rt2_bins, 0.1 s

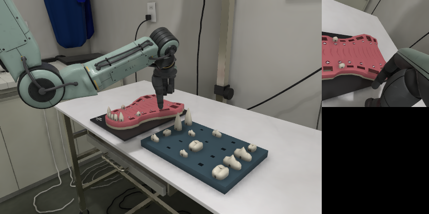R 580 60 885, 0 1 -100, 58 81 0, 11, tips 19 34 149, 21 77 150, 8 52 90, -13 48 80. Camera 138 -660 1209, 48 79 -38, 85 -53 -3

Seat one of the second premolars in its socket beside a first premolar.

0 133 116 128 128 128 107 229 128 128 128 128 128 128 128 128 128 128 128 128
